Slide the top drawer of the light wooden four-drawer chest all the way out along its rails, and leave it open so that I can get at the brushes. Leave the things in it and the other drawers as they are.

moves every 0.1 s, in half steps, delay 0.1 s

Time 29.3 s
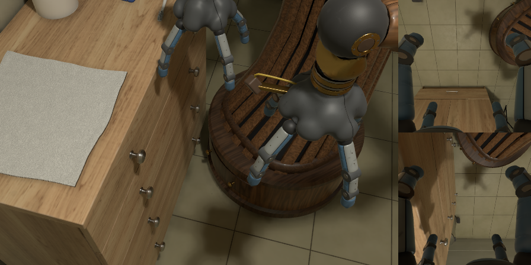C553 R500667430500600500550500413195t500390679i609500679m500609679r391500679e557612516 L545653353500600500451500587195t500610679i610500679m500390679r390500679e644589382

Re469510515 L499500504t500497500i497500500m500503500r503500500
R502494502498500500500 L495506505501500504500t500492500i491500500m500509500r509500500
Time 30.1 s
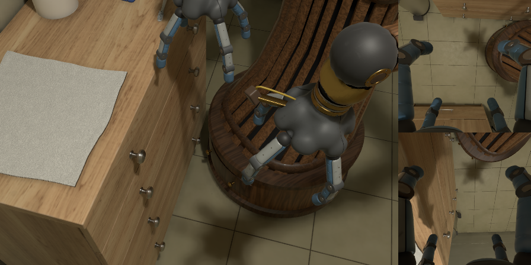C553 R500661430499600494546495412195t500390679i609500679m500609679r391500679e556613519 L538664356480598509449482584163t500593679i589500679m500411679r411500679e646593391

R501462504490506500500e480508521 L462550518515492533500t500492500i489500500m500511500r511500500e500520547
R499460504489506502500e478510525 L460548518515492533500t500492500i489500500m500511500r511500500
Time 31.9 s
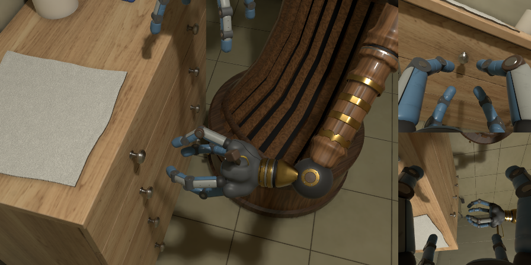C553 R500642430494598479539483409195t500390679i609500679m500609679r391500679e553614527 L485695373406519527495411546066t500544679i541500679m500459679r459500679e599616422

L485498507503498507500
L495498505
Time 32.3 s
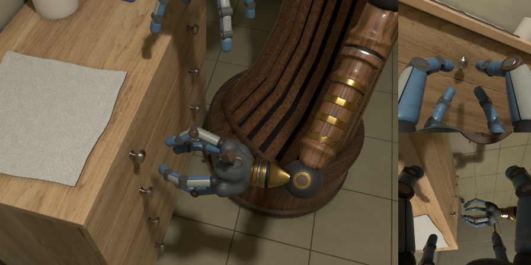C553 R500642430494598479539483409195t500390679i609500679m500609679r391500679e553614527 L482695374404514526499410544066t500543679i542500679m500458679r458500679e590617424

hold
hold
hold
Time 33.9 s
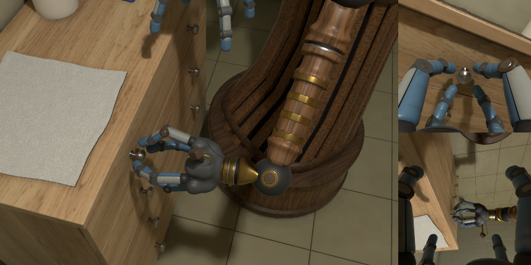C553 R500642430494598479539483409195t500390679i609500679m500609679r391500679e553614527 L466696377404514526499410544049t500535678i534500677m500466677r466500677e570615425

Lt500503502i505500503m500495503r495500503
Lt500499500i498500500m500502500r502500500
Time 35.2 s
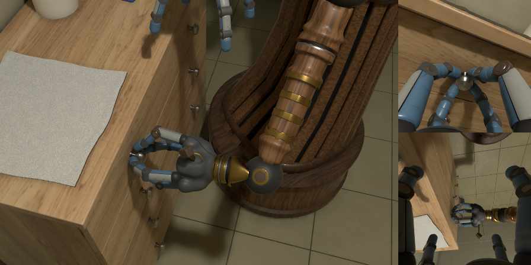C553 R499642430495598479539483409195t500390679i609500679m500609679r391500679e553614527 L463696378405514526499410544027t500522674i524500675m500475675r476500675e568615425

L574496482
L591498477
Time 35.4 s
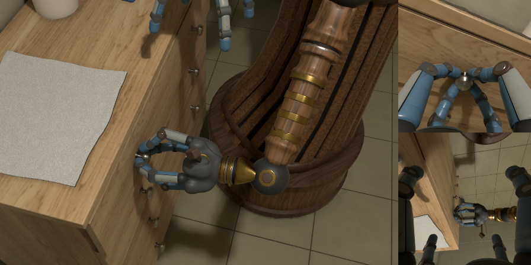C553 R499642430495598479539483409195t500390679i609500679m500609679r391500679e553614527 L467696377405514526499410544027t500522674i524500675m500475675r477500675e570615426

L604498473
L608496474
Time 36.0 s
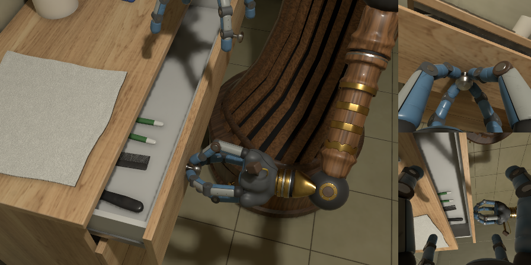C553 R500642430494598479539483409195t500390679i609500679m500609679r391500679e553614527 L497697368405514526499410544027t500523674i524501675m500476675r476501675e588617424

L576496483e519500493
L578496483e537498486
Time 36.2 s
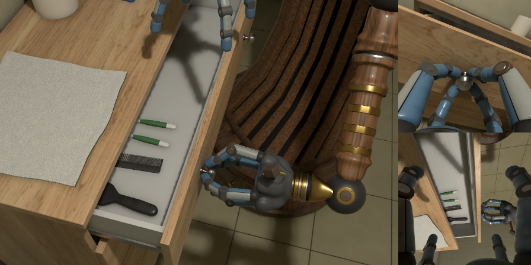C553 R500642430494598479539483409195t500390679i609500679m500609679r391500679e553614527 L504697366404514526499410544027t500523674i524501675m500476675r476501675e590617423

L580496481e550496480
L585496478e553496477
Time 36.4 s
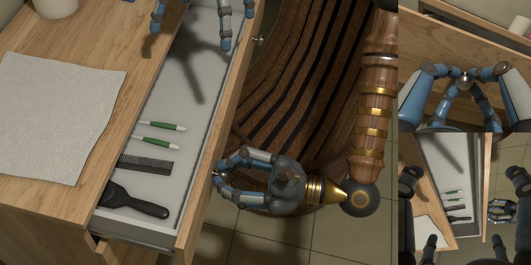C553 R499642430494598479539483409195t500390679i609500679m500609679r391500679e553614527 L511697365405514526499410544027t500522674i524501675m500476675r477501675e593617422

L589496479
L587496478
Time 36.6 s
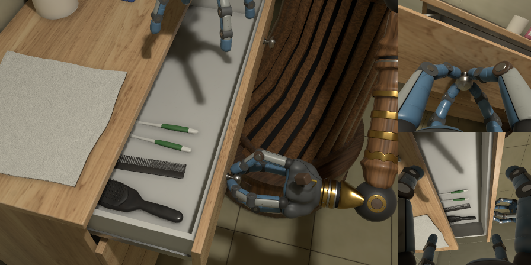C553 R500642430494598479539483409195t500390679i609500679m500609679r391500679e553614527 L518697363405514526499410544027t500523674i524501675m500476675r477501675e598616420

L578496481
L566496483
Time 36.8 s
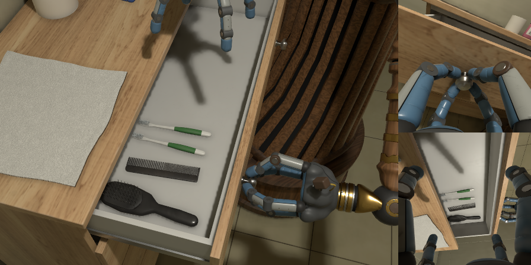C553 R500642430494598479539483409195t500390679i609500679m500609679r391500679e553614527 L526697360404514526499410544027t500522674i524501675m500476675r477501675e603615418

L555496487
L549496488
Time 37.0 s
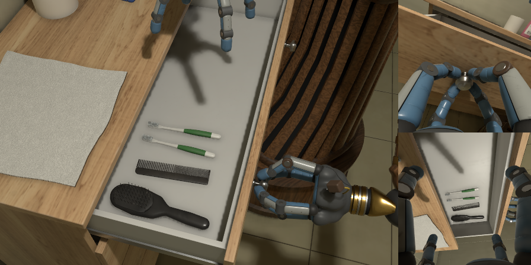C553 R500642430494598479539483409195t500390679i609500679m500609679r391500679e553614527 L532697359405514526499410544027t500523674i524501675m500476675r476501675e606615416

L544496489
L540496491
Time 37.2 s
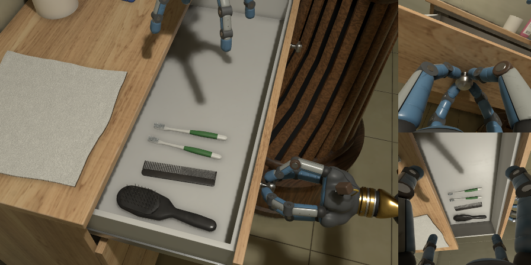C553 R500642430494598479539483409195t500390679i609500679m500609679r391500679e553614527 L536697358405514526499410544027t500523674i524501675m500476675r476501675e609614414

L536496492
L532496493
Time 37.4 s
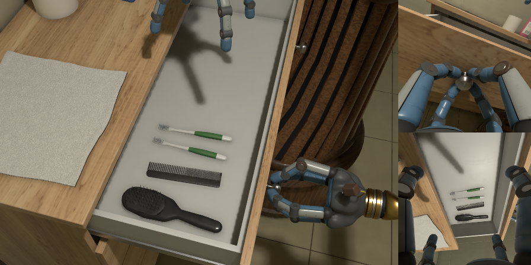C553 R500642430494598479539483409195t500390679i609500679m500609679r391500679e553614527 L538697357405514526499410544027t500523674i524501675m500476675r476501675e610614413

hold
hold
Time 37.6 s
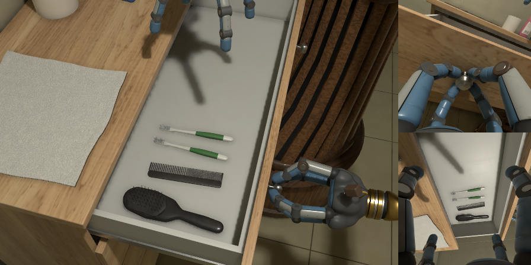C553 R499642430494598479539483409195t500390679i609500679m500609679r391500679e553614527 L538697357405514526499410544027t500523674i524501675m500476675r476501675e611613412

hold
L521496497t500488493i477499486m500524485r523499486
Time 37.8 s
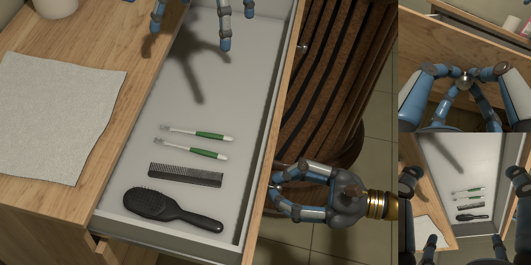C553 R499642430494598479539483409195t500390679i609500679m500609679r391500679e553614527 L538697357405514526499410544027t500523674i524501675m500476675r477501675e611613412

L513496498t500494497i489500494m500511494r511500494
L510496500t500501500i499500500m499500500r499500500
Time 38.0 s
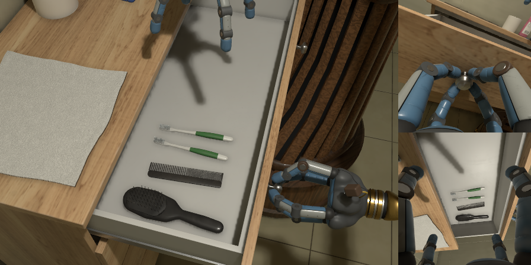C553 R500642430494598479539483409195t500390679i609500679m500609679r391500679e553614527 L538697357404514526499410544028t500523674i524501675m500475675r477501675e611613412

Lt500501500i501500500m500499500
L519496497t500502500i501500500m500499500r499500500
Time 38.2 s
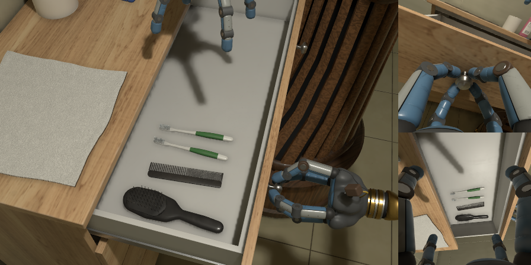C553 R500642430494598479539483409195t500390679i609500679m500609679r391500679e553614527 L539696357404514526499410544031t500524675i525501676m500474676r475501676e611613413

L527498495i501500499m500500499r499500499
L540498491
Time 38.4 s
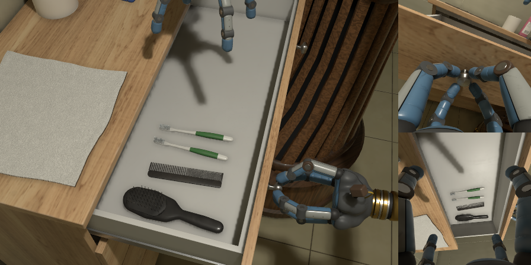C553 R500642430494598479539483409195t500390679i609500679m500609679r391500679e553614527 L541696356404514526499410544033t500525675i526501676m500472676r474501676e612613413

L551498486t500501500i501500500m500499500r498500500
L557498485t500511502i511499502m500489502r489500502
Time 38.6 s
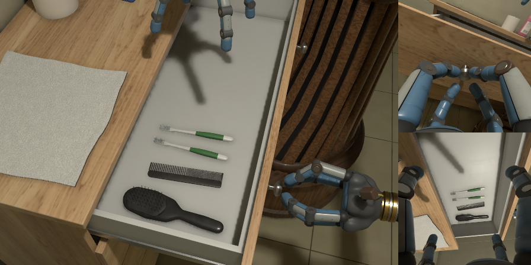C553 R500642430494598479539483409195t500390679i609500679m500609679r391500679e553614527 L546696355404514526499410544032t500525675i526501675m500473676r474501675e614612410

L561498486t500519503i518499503m500482502r482499503
L563498486t500520503i520499503m500481502r480499503
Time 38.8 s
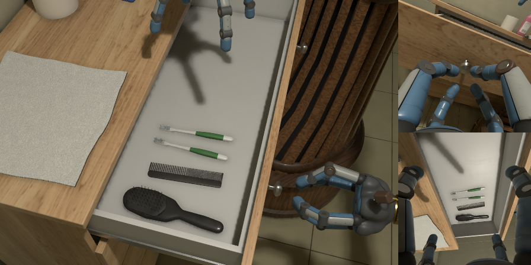C553 R500642430494598479539483409195t500390679i609500679m500609679r391500679e553614527 L552696353404514526499410544044t500531676i531500676m500468677r469501676e617611407

L559498488t500513502i514500502m500486502
L542496489t500507501i508500501r492500501
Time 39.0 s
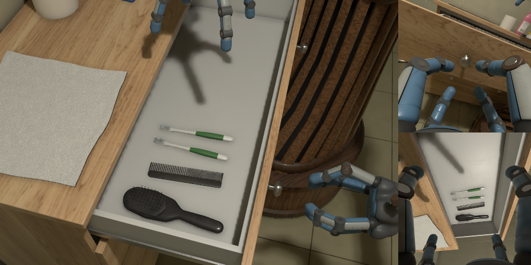C553 R500642430494598479539483409195t500390679i609500679m500609679r391500679e553614527 L561697351404514526499410544073t500547678i546500678m500454678r454500678e621608401

L527496495
L512498500
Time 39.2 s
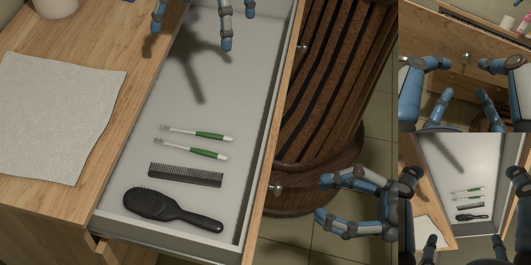C553 R500642430494598479539483409195t500390679i609500679m500609679r391500679e553614527 L563696350404514526499410544078t500549678i548500679m500451679r452500678e621607399

hold
hold
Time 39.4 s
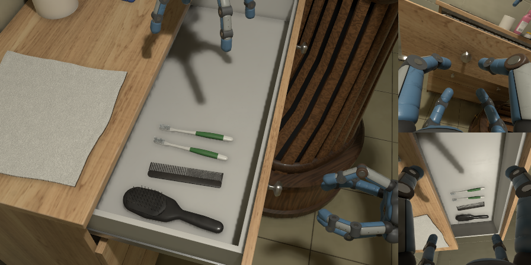C553 R500642430494598479539483409195t500390679i609500679m500609679r391500679e553614527 L564696350404514526499410544079t500549679i549500679m500451679r451500678e622607398

hold
hold
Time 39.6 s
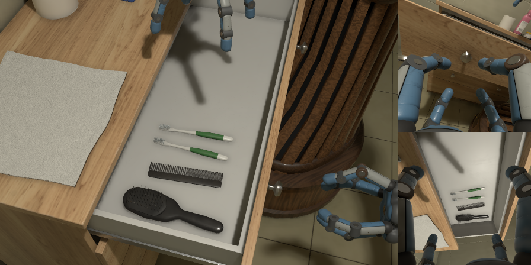C553 R500642430494598479539483409195t500390679i609500679m500609679r391500679e553614527 L564696350404514526499410544079t500549679i549500679m500451679r451500678e622607398

hold
hold
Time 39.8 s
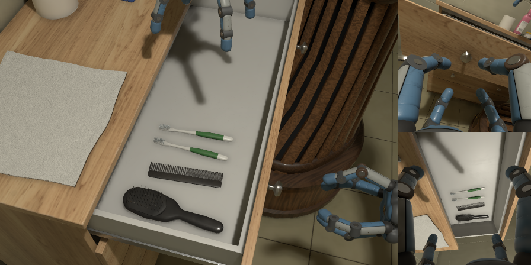C553 R500642430494598479539483409195t500390679i609500679m500609679r391500679e553614527 L564696350404514526499410544079t500549679i549500679m500451679r451500678e622607398

hold
hold
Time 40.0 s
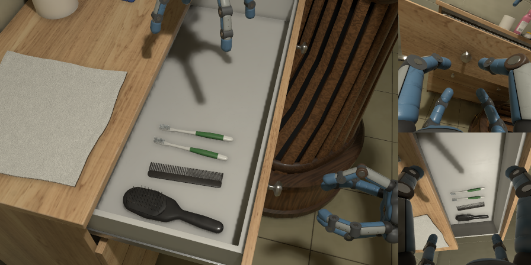C553 R500642430494598479539483409195t500390679i609500679m500609679r391500679e553614527 L564696350404514526499410544079t500549679i549500679m500451679r451500678e622607398

hold
hold
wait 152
done
